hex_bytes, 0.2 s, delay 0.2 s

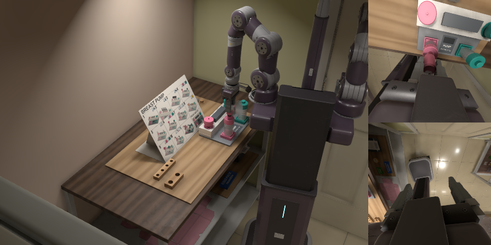R 803 1110 1765, 0 100 0, 95 0 -30, 94. L 233 1194 1792, 0 100 0, 52 0 85, 30. Base. Camera 2250, 0 58 81, 100 0 0

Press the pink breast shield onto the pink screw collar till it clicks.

8047FA8008008008000007FA80B842800800800FFF800800800
